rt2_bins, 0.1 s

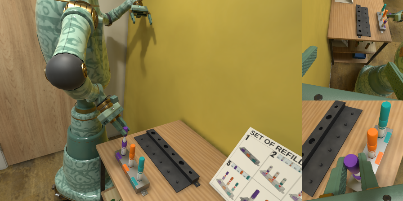R 203 -399 167, 62 -44 -65, -57 -82 1, 20. L 361 243 564, 16 -75 -64, -98 -18 -3, 110. Base. Camera 121 -985 636, 26 85 -46, 97 -23 12

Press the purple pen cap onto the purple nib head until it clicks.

0 128 128 123 128 128 128 255 128 128 128 128 128 128 0 128 128 128
